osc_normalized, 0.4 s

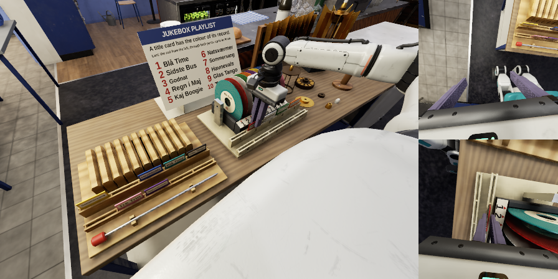R 378 -499 856, 0 0 -100, 100 -10 0, 11. L 270 280 1062, 0 0 -100, 12 -99 0, 128. Base. Head -41 49. Camera 129 -51 1300, 50 -43 -75, -65 -76 0

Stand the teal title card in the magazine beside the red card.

[0.000, 0.001, 0.055, 0.000, 0.000, 0.000, 0.80, 0.000, 0.000, 0.000, 0.000, 0.000, 0.000, -1.00, 0.000, 0.000, 0.000, 0.000, 0.000]
